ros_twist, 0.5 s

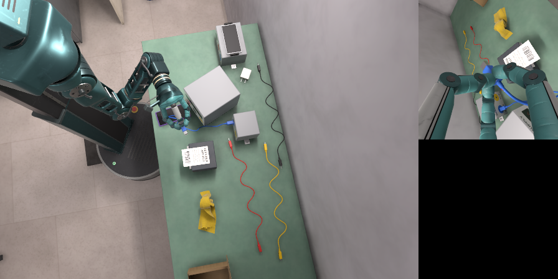R 421 5 297, 55 -60 -58, -41 42 -81, 4, tips 0 2 143, 13 7 150, -12 7 150. Base. Camera 586 -197 1253, -6 19 -98, 96 29 0

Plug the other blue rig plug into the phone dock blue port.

twist: {linear: {x: 0.169, y: 0.084, z: 0.063}, angular: {x: 0.01, y: -0.04, z: 0.13}}
gripper: {position: 0.009}
thumb: {thumb_x: 0.000, thumb_y: -0.004, thumb_z: 0.004}
index: {index_x: 0.002, index_y: 0.002, index_z: 0.004}
middle: {middle_x: 0.000, middle_y: 0.002, middle_z: 0.004}
cmd_vel: {linear: {x: 0.000, y: 0.000}, angular: {z: 0.000}}
